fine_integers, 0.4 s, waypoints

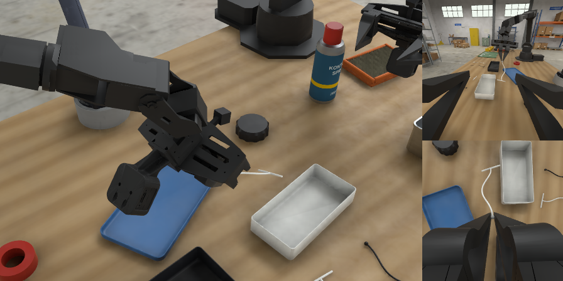R 352 -42 111, 7 37 -92, 100 2 9, 4. L 386 279 181, 7 -99 -8, -100 -7 -3, 66. Camera 660 -349 583, -53 51 -68, 70 71 -1
35177,-4250,11086,-20049,-20844,-4820,423,38610,27857,18067,13084,-12613,12431,6600

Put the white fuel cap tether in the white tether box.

42609,1816,11351,-19517,-21382,-5626,0,38602,27859,18060,13084,-12613,12431,6600
